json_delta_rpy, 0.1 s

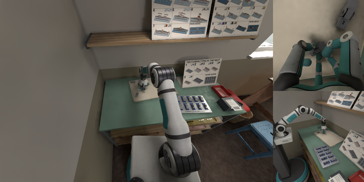R 706 129 22, 0 0 -100, 83 55 0, 17, tips 0 -20 147, 25 -8 108, 8 12 146, -7 13 145, -25 -9 108. Base. Camera 21 189 794, 64 1 -77, 1 -100 0

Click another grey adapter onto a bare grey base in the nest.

{"arm": {"position": {"x": -0.1, "y": -0.3, "z": 4.6}, "grip": 0.01}}
